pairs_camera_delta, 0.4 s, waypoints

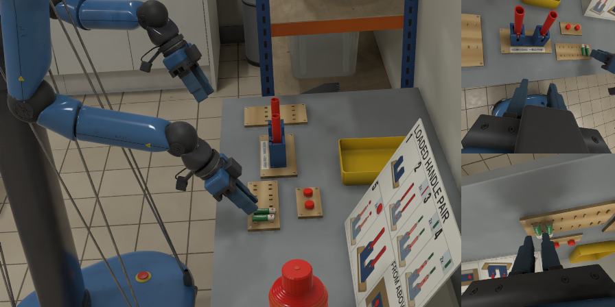R 43 112 1695, 66 64 39, 3 -55 84, 17. L -65 -148 1883, 55 82 16, -30 37 -88, 36. Base. Camera 1075, -8 -84 -54

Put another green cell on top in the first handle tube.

R: position x=+25 y=+24 z=+13 | L: position x=+0 y=+0 z=+0 | base forward=+0 left=+0 turn_left=+0.0
